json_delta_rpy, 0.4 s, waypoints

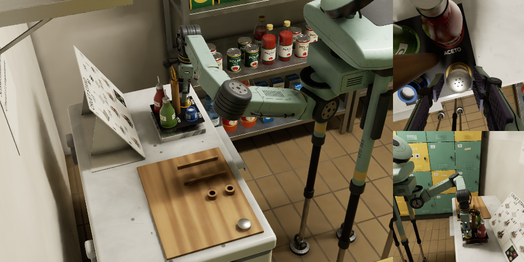R 605 -307 108, 13 -4 -99, -26 -97 0, 48. Camera 982 1162 1181, -21 -74 -64, -95 31 -4

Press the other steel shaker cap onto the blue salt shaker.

{"arm": {"position": {"x": -1.7, "y": 1.5, "z": 12.4}, "rotation": {"roll": 0.2, "pitch": 0.0, "yaw": 0.2}, "grip": 0.45}}
